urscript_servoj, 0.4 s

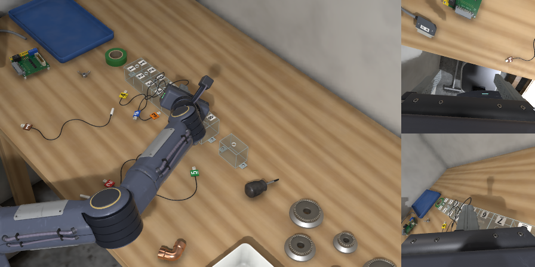R joints 51 56 63 73 -9 31 -38, 696 -267 101, 69 62 -37, 44 -77 -45, 0. L joints -28 12 -13 98 -17 77 20, 409 180 150, 0 0 -100, 0 -100 0, 110. Torso joints 373. Camera -227 -1017 1191, 55 41 -72, 61 -79 2
servoj([0.8883, 0.9826, 1.1000, 1.2684, -0.1597, 0.5484, -0.6677]) # right
rq_move(255) # right
servoj([-0.4816, 0.2088, -0.2191, 1.7019, -0.3012, 1.3410, 0.3497]) # left
rq_move(0) # left
set_torso([0.373])

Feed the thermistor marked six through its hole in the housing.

servoj([0.8877, 0.9862, 1.0936, 1.2681, -0.1727, 0.5404, -0.6840]) # right
rq_move(252) # right
